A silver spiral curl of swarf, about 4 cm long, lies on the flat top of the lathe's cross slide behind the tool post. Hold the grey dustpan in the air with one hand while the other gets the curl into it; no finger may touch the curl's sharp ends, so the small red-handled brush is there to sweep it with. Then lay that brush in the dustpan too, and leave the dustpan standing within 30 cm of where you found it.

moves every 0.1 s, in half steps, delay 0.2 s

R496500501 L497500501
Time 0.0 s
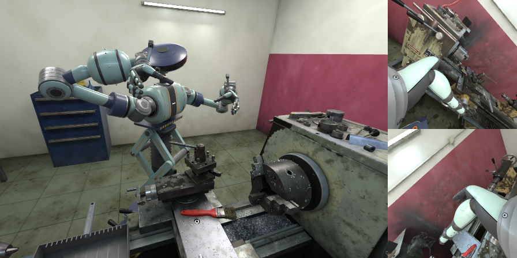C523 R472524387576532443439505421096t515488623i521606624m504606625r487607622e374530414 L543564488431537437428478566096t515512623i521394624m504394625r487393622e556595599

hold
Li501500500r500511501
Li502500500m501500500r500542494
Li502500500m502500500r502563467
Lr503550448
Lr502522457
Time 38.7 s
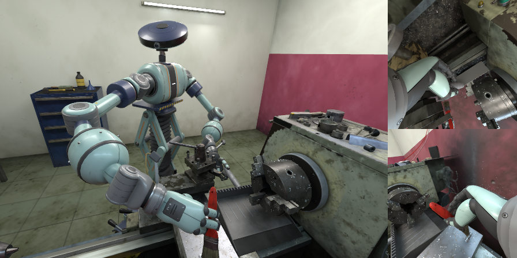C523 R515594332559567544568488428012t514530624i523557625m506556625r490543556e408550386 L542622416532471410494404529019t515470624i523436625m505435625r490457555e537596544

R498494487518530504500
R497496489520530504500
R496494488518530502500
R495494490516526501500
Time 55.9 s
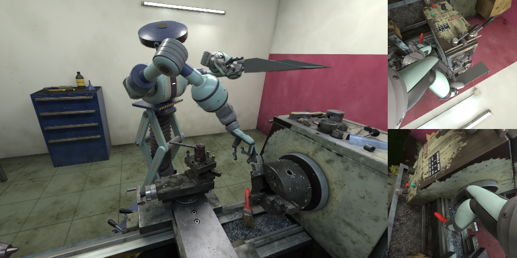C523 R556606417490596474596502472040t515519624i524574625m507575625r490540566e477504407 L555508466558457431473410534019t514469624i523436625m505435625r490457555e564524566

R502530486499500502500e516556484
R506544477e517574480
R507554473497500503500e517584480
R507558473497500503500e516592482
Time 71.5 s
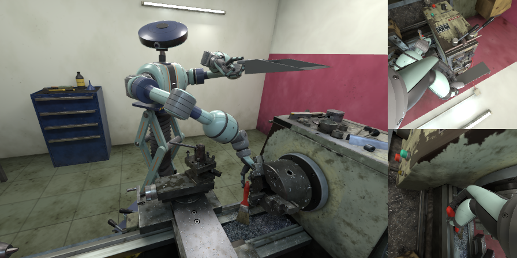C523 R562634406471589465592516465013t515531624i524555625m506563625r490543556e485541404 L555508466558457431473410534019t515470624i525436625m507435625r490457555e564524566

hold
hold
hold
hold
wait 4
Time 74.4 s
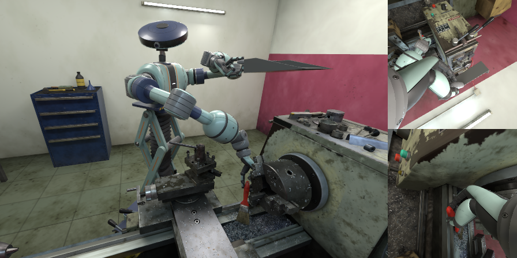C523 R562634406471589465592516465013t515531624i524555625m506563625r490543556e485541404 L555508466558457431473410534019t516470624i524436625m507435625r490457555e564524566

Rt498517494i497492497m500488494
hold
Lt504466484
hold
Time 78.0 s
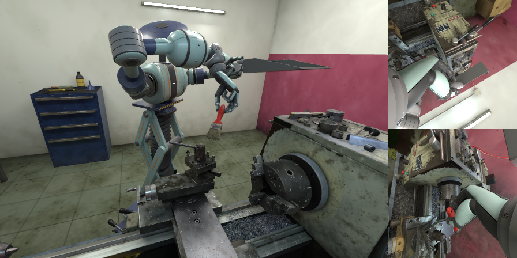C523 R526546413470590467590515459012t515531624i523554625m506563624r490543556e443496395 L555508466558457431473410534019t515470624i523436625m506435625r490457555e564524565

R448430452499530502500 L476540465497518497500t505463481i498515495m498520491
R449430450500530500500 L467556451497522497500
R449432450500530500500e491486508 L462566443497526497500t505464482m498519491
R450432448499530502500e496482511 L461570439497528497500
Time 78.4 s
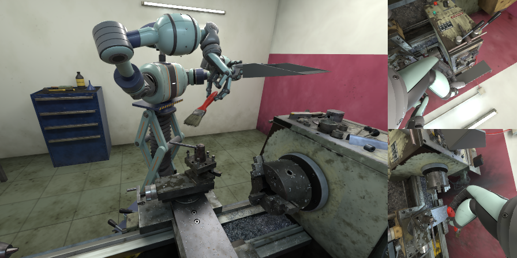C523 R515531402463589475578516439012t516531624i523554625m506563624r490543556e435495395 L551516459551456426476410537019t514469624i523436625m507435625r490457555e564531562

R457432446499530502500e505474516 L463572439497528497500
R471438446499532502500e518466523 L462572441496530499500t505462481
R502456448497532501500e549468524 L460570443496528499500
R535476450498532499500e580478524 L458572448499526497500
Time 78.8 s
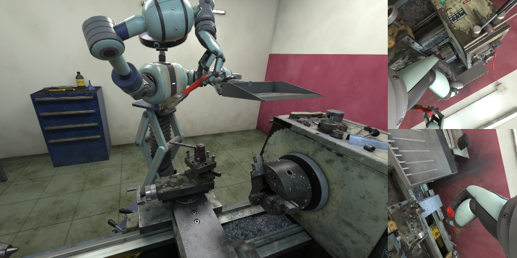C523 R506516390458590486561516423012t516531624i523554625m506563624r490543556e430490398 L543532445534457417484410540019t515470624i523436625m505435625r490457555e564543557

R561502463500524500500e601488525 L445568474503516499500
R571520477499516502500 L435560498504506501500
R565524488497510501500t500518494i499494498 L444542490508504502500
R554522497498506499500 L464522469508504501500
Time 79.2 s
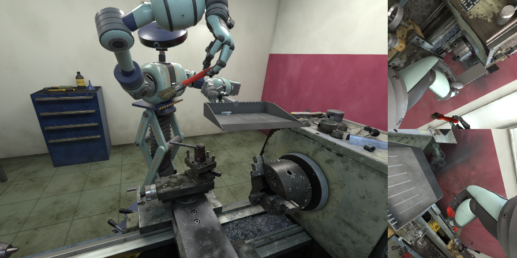C523 R515513380455589495544517412012t516531624i523554625m506563624r490543556e444486402 L532548437521459411491409540019t515470624i523436625m505435625r490457555e562553551

R538518500499504497500 L488506460504506499500
R523514499 L504498463502506501500t505461480i498516495m500520492
R510506501 L506496481
hold
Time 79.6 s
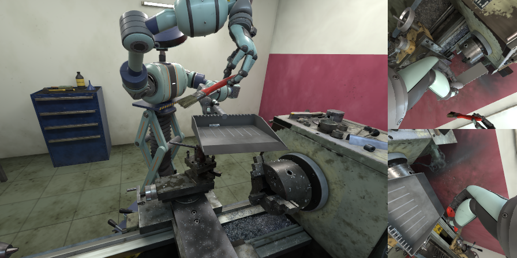C523 R527518378455589497539516409012t516531624i524555625m506563624r490543556e454488404 L527554430518466408493406533019t515470624i523436625m505435624r490457555e560551544

R496498505 L497496503t504462481
hold
Lt505464482i498515495m498519491
hold
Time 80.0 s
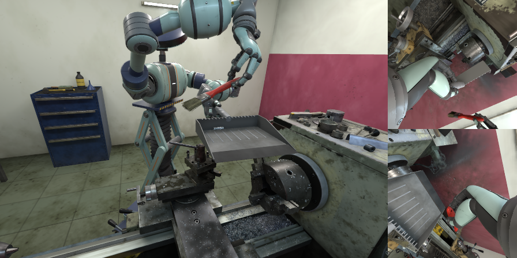C523 R528518378455589496539516409012t516531624i524555625m506563624r490543556e455488404 L528554428518467407494406533019t514469624i524436625m507435625r490457555e560551544

R495500503500502500500 L496496501494500500500
hold
Lt504463481m500519492
hold
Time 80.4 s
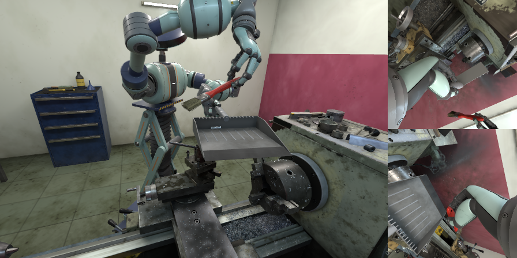C523 R528519378455589497539516409012t516531624i524555625m506563624r490543556e455488404 L528554428518466408494406533019t515470624i524436625m506435624r490457555e560551544

hold
hold
R504506508499500502500
R513514511
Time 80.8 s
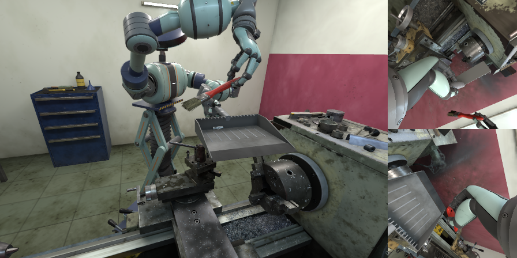C523 R528519378455589497539516409012t516531624i524555625m506563624r490543556e455488404 L527554428518466408494406533019t514469624i524436625m508435625r490457555e560551544

R525522514499500504500 L497496501t505464482
R534528519498502506500
R539536521498502506500
R541538522498502506500e581524535
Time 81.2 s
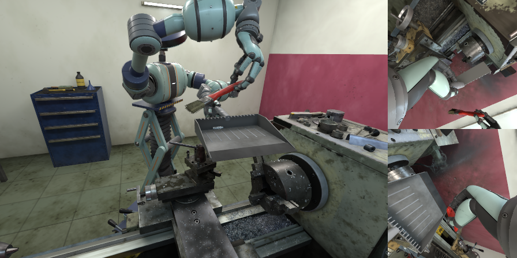C523 R533522380453588496538516409012t516531624i524555625m506563624r490543556e462489407 L527554428518466408494406533019t514469624i524436625m508435625r490457555e560551544

R539538523498502506500
R539536523496502505500
R536538520498500506500
R528540518498500506500
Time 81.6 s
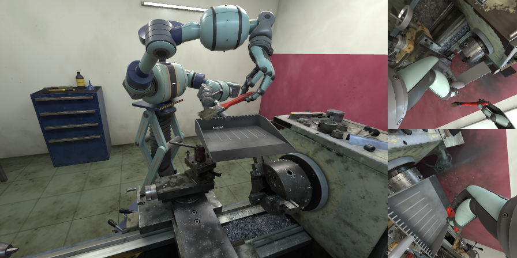C523 R543531385449586496536517408012t516531624i524555625m506563624r490543556e473492412 L528554428518466408494406533019t514469624i524436625m508435625r490457555e560551544

R517542512498502506500
R508544509499502504500 Lt506464483i498514496
R503544505499502504500
R499540504
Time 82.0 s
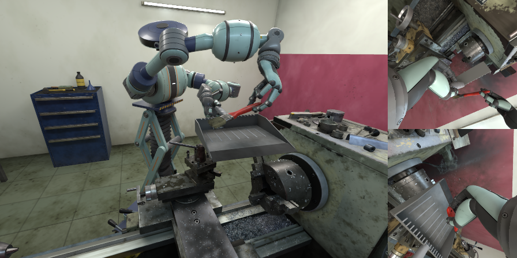C523 R549540387445583495534517408012t516531624i524555625m506563624r490543556e481498414 L528554428518466408494406533019t515470624i524436625m508435625r490457555e560551544

R496532505499500502500
R494524504499500502500 Lt505465483m497519492
R495520503e536522520 Lt505466484i497513496
R495518503e532524517 Lm498518493
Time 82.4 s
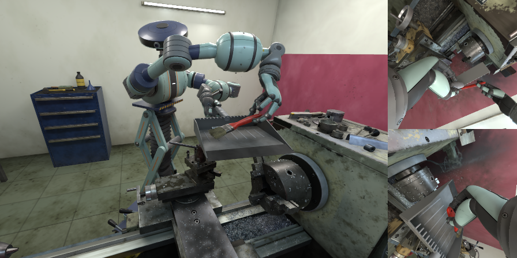C523 R550549388443582495533517407012t516531624i524555625m506563624r490543556e482501413 L528554428518466408494406533019t516470624i525436625m508435625r490457555e560551544

R497516503e533530515 Lm500517493
R495520503 Lt505465483i498515495
R495520503
R495520503
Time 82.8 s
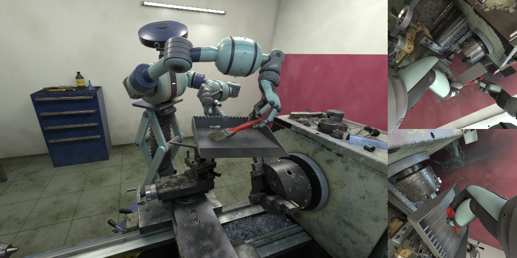C523 R551553387443582495533517407013t516531624i524555625m506563624r490543556e483502413 L527554428518466408494406533019t516470624i524436625m506435625r490457555e560551544

R495518503
R493514502 Lt504464482m499518492
R493508502
hold
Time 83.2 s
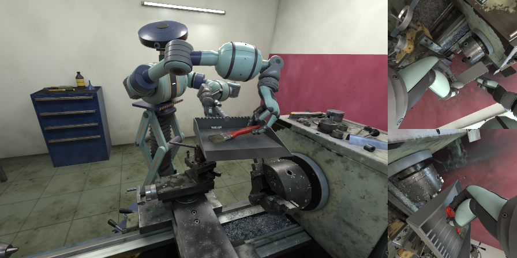C523 R551558387443582495533518407013t516531624i524555625m506562624r490543556e483504412 L528554428518466408494406533019t516470624i524436625m506435625r490457555e560551544

hold
Lt505463481i498515495
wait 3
R494496504
hold
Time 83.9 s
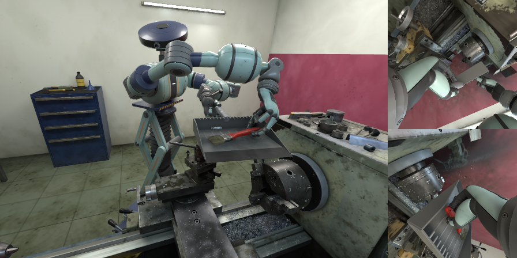C523 R551559387443582495533517407013t516531624i524555625m506562624r490543556e483505412 L528554428518467407494406533019t516470624i524436625m506435625r490457555e560551544

R495498503
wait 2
R494500504t500513496i499495498m500492497
Rt500504499i500499499m500498499
R494488504t500499500i500501500m500501500
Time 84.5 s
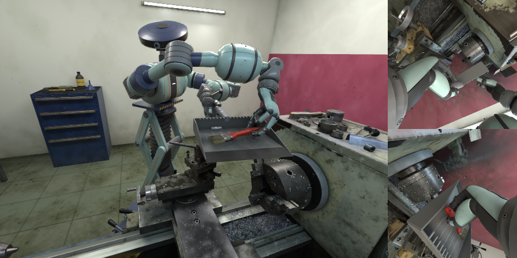C523 R551558387443582495533517407013t516531624i524555625m506562624r490543556e483505412 L528554428518467408494406533019t516470624i524436625m506435625r490457555e560551544

R492472504
R492458504t500499500i500501500
R492452506499500497500i500501500m500501500
R488450511496500492500t500497500i500503500m500503500
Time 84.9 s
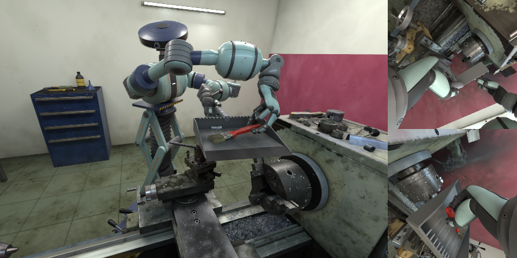C523 R551553387443582495533517407016t516529624i524556625m506564624r490543556e483503413 L528554428518466408494406533019t516470624i524436625m506435625r490457555e560551544

R484452516494498487500t499493500i500509500m500508500r500499503e501482511
R481464521490498480500t499491500i500515500m500510501r500498506
R477474524486498472500t499495500m500507501r500497507
R475482525487496470500m500502501r500498506
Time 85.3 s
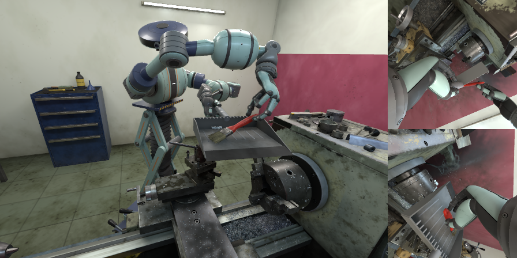C523 R549544390451587490536509407031t515523624i524566625m506572624r490542559e476496412 L528554428518466408494406533019t516470624i524436625m506435625r490457555e560551544

R474484527487496470500m500499500
R474486527487496470500r500500502
R474486527487498470500m500499500e477492493
R476484528487498470500r500500501
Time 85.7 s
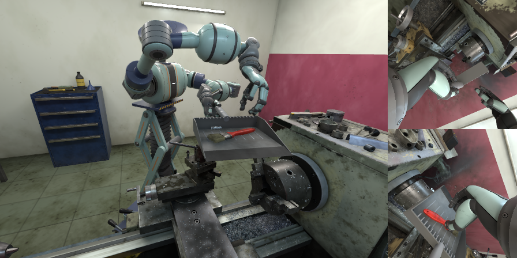C523 R545541395473594478539490408037t515521624i524573625m506573625r490540565e464491406 L527554428518466408494406533019t516470624i524436625m506435625r490457555e560551544

R474484527487496470500
R474486527487496470500i499500500
R475488525486496472500
R479490520488498477500
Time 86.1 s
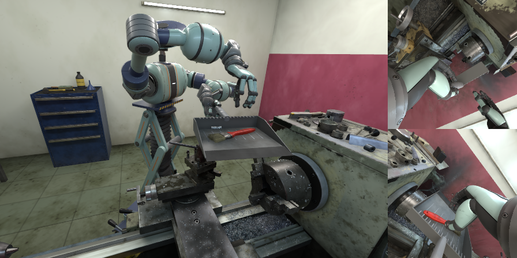C523 R541538400496595468537471412037t515521624i524573625m506573625r490540566e454489404 L528554428518466408494406533019t516470624i524436625m506435625r490457555e560551544

R484492518491498482500
R490494511495500490500
hold
R497498503
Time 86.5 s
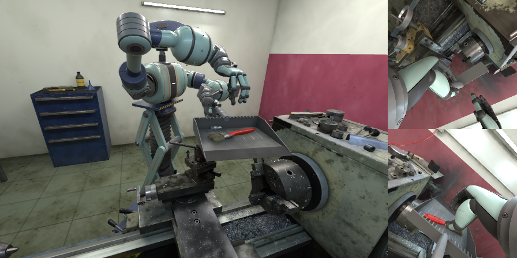C523 R539537403510592461534460415037t515521624i523573625m506573625r490540566e450489402 L528554428518466408494406533019t516470624i524436625m506435625r490457555e560551544

hold
hold
Rt500497501i500505502m500502501r500500501 Lt504463482i497516495m499518493
Rt500487502i500515503m499510502r500498513
Rt500476500i499526500m499522501r499512541
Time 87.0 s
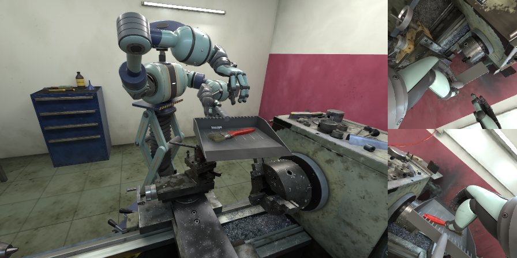C523 R539537403510592461534460415037t515520624i523573625m506573625r490540566e451489402 L528554428518466408494406533019t516470624i524436625m506435625r490457555e560551544

Rt500473498i498524497m498526500r498544553
Rt500480497i498517496m498523498r498561539
Rr499548514
Rr500527499
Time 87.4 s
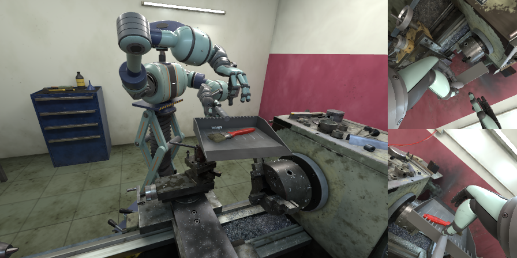C523 R539537403510592461534460415090t515494625i522601626m505598627r488566618e451489402 L528554428518466408494406533019t515470624i524436625m506435625r490457555e560551544

Rr500512498
hold
hold
hold
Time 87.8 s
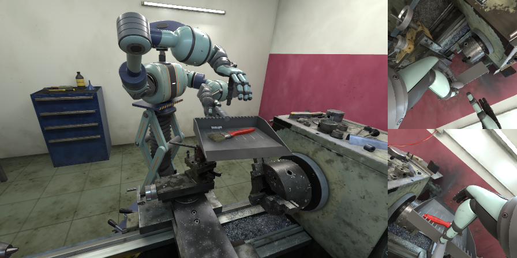C523 R539537403510592461534460415096t515488623i521606624m504607625r488606622e451489402 L528554428518466408494406533019t515470624i524436625m506435625r490457555e560551544

hold
Lt504464482
hold
hold
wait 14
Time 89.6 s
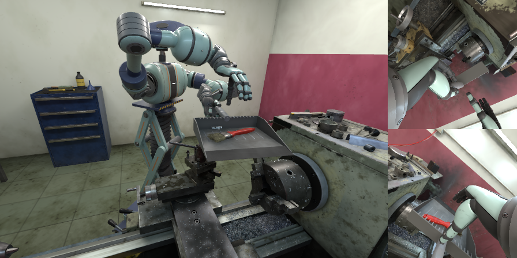C523 R539537403510592461534460415096t515488623i521606624m504607625r488606622e451489402 L528554428518466408494406533019t515470624i524436625m506435625r490457555e560551544

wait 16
Lt503464483m499517494
hold
hold
hold
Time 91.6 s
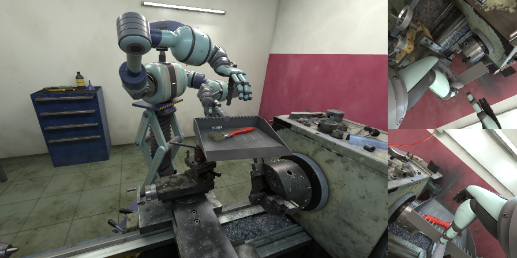C523 R539537403510592461534460415096t515488623i521606624m504607625r488606622e451489402 L528554428518466408494406533019t514470624i523436625m506435625r490457555e560551544

hold
hold
hold
Lt504465484i498515495
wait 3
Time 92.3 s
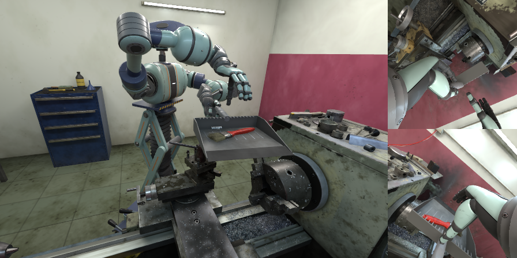C523 R539537403510592461534460415096t515488623i521606624m504607625r488606622e451489402 L528554428518466408494406533019t514470624i523436625m506435625r490457555e560551544

hold
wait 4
R497504503t500507501i500492501m500497500r500498500
R496512505t500511501i500489501m500493500r500494500e522506503
R498516508t500513501i500488501m500491500r500491500e524506504
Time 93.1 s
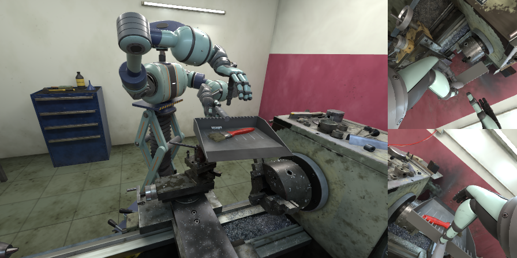C523 R539537403510592461534460415096t515490623i521603624m504606625r488606622e451489402 L528554428518466408494406533020t514470624i523436625m506435625r490457555e560551544

R498516508500498500500t500511500i500490500m500490500r500490500e527510502
R498518508t500511500i500489500m500490500r500490500
R498516508502500501500t500511500i500489500m500489500r500490500
R498516508t500511500i500489500m500489500r500490500
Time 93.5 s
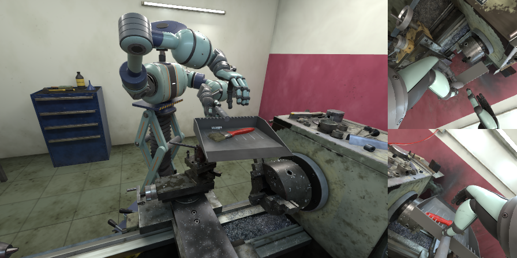C523 R539541404510592462534460415070t515505624i521588625m504594625r488594622e452489402 L528554428518466408494406533020t514470624i523436625m506435625r490457555e560551544

R498516508t500511500i500489500m500489500r500489500
R496518507t500509500i500495500m500489500r500489500
R496518505t500502500i500495500m500489500r500489500
R496518505t500502500m500495500r500495500
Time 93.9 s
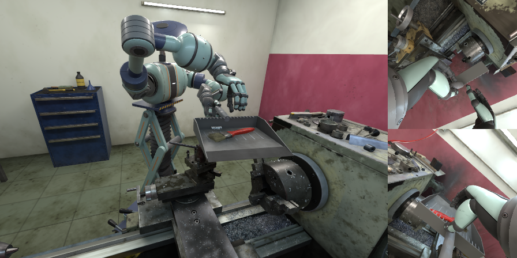C523 R539546405510592462534461414044t515519624i521575625m504579625r488580622e454491402 L528554428518466408494406533020t514470624i523436625m506435625r490457555e560551544

R498522506t500499500i500499500m500501500r500497500
R496524505t501511498i500495499m500498499
R496524505t500501500i500499500m500498500
R497524503t500503500i500499500m500499500e525512502
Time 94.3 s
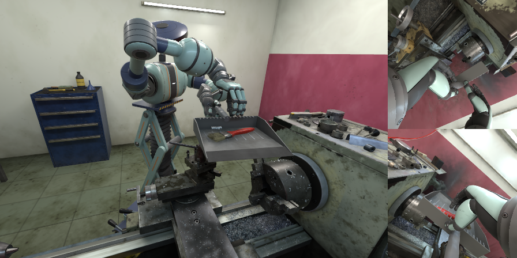C523 R539551405510592462534461415037t515521624i521572625m504575625r488574622e456493401 L528554428518466408494406533020t514470624i523436625m506435625r490457555e560551544

R497524503t500496501i500502501m500499501
R496520505
R496520507t500498500m500499500
R496512507
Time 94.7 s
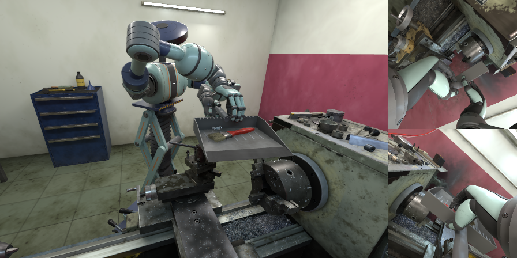C523 R539556406510592462534461414035t515522624i521572626m504573626r488573622e458494401 L528554428518466408494406533019t514470624i523436625m506435625r490457555e560551544

hold
hold
Rt500501500i500497500m500498500r500497500
Rt500505500i500494500m500495500r500494500
Ri500494500
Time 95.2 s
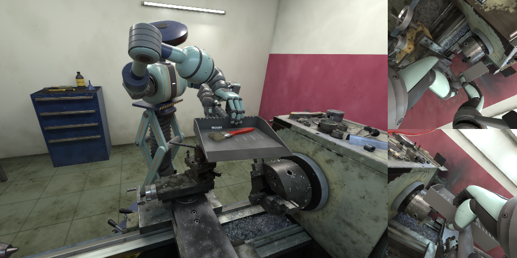C523 R539558406510592462535461415036t515521624i521572626m504572625r488573622e459495401 L528554428518466408494406533020t514470624i523436625m506435625r490457555e560551544

Ri500494500m500495500r500494500
Rt500504500i500494500m500495500r500494500
Ri500494500m500495500r500494500
Rt500504500i500494500m500495500r500494500
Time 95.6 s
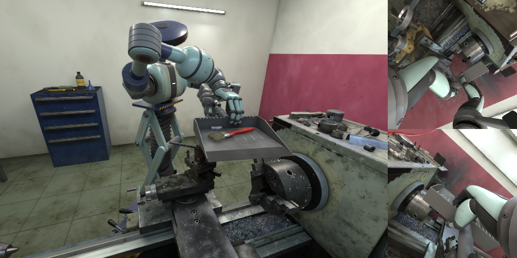C523 R539558406510592462534461414024t515526624i521565626m504566625r488566622e459495401 L528554428518466408494406533020t514470624i523436625m506435625r490457555e560551544

Rt500504500i500493500m500495500r500494500
Rt500504500i500493500m500495500r500494500
Rt500504500i500493499m500495500r500494499
Rt499504500i500498499m500495500r500494499
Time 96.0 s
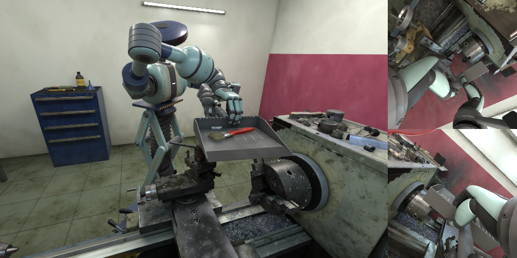C523 R539558406510592462534461414013t516530624i521557626m504560625r488558622e459495401 L528554428518466408494406533020t514470624i523436625m506435625r490457555e560551544

R497498503t499504500m500495500
Rt500505500m500495500
Rt500505500
Rt500505500m500499499
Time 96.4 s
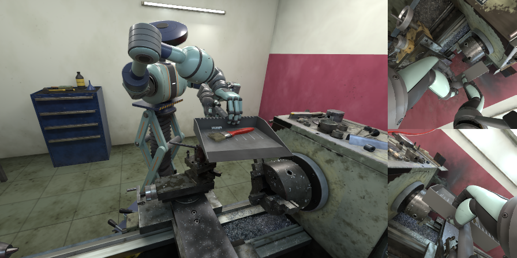C523 R539558406510592462534461414004t515535624i521556626m504553626r488552621e459495401 L528554428518466408494406533020t514470624i523436625m506435625r490457555e560551544

Rt500501500i500498499m500498499r500498500
Rt502516494i499489496m500493497r500495500
Rt504531484i498480491m501488494
Rt506541474i498474486m501485491r501493497
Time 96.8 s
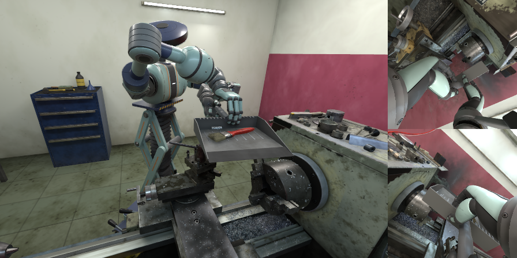C523 R539558406510592462534461414000t515539624i521555625m504552626r487551622e459495401 L528554428518466408494406533020t514470624i523436625m506435625r490457555e560551544

Rr502492496 L496498501500500500500t502472489i499511497m500512496
Ri497474486m500485491r502491496 Lt501490497i500504499m500504499
Rt505538476r501492496 L496496501t500501500i500499500m499500500
Lm500499500
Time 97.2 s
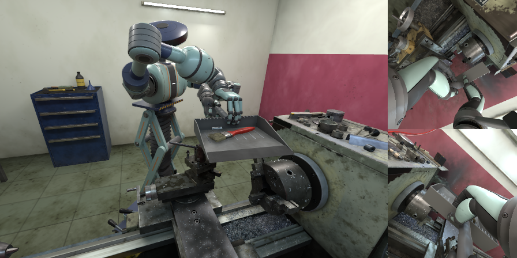C523 R539558406510592463535462414000t516542623i521554625m506552626r488550622e458495401 L528554428518468407494405532020t514471624i524436625m506435625r490457555e560550544

Lt501500500i500498500
Rr502491496 Lm500498500
Lt500501499i500497500m500497500
Lt500507499i500493500m500492500r500501503
